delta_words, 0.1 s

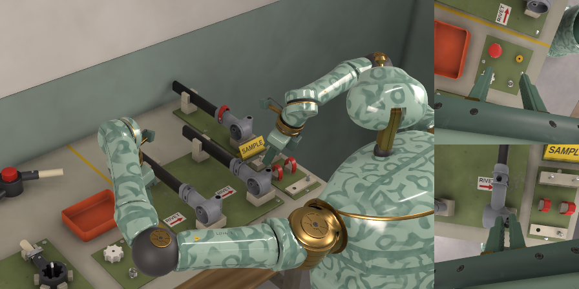R 191 1121 1498, -29 94 16, 48 0 88, 9. L -125 1074 1259, 18 97 18, 73 0 -68, 45. Base. Camera 1249, 3 59 81, 100 -5 0

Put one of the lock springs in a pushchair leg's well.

R left 52 near 21 ccw 4 close 9 L right 0 B500500500
